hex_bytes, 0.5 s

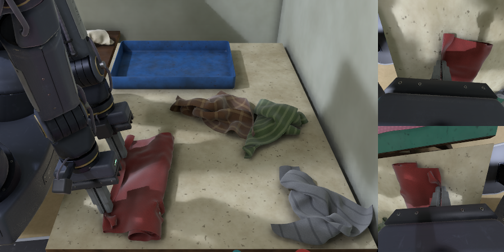R -168 591 538, 20 98 0, -98 20 1, 3. L -161 590 705, 25 97 0, 97 -25 0, 2. Base. Camera 611, 0 59 81, 100 0 0

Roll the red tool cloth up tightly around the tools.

800800800800800800F86800800800800800800F90800800800
